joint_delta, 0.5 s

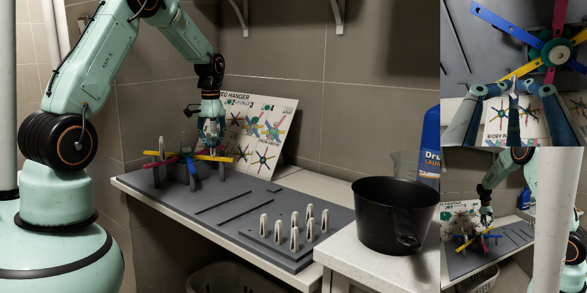R joints -12 23 96 -3 52 -40, 486 104 147, 0 -1 -100, 58 81 -1, 9, tips 0 -12 146, 10 7 145, -12 7 145. Torso joints 257. Base. Camera -288 -783 479, 65 71 -28, 73 -68 -2

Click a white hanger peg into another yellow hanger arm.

R500504502500495500491t499515491i485491491m518488488
